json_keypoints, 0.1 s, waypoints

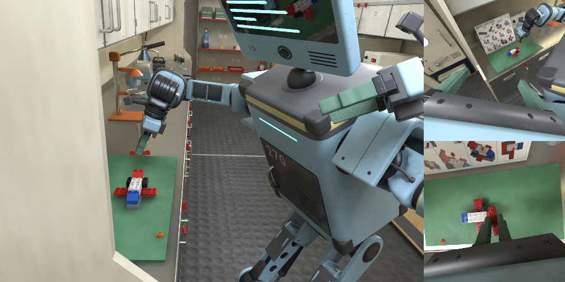R 471 -266 147, 36 -9 -93, -23 -97 0, 15. L 252 262 417, 64 -58 -50, -77 -53 -36, 110. Base. Camera 619 610 551, -38 -84 -39, -92 39 5
{"right": {"points": [426.9, -255.3, 257.8, 474.5, -249.0, 146.5, 466.7, -282.7, 146.6]}, "left": {"points": [176.0, 332.1, 477.7, 202.4, 227.7, 394.0, 302.4, 296.2, 440.9]}, "base": [0.0, 0.0, 0.000]}

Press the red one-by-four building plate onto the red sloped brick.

{"right": {"points": [436.0, -247.7, 239.9, 482.4, -252.0, 128.8, 476.7, -271.1, 128.9]}, "left": {"points": [176.0, 332.2, 477.4, 202.4, 227.7, 393.7, 302.4, 296.2, 440.6]}, "base": [0.0, 0.1, 0.000]}
